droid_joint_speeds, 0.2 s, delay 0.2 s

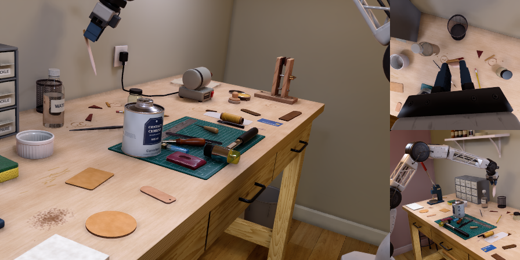R joints 18 19 14 77 17 46 -37, 1001 -274 1165, 46 8 -89, 17 -99 0, 21. Camera 413 1016 1334, 17 -94 -30, -97 -21 11

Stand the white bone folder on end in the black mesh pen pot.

[0.00, 0.06, 0.02, -0.09, 0.28, -0.23, -0.19, 1.00]
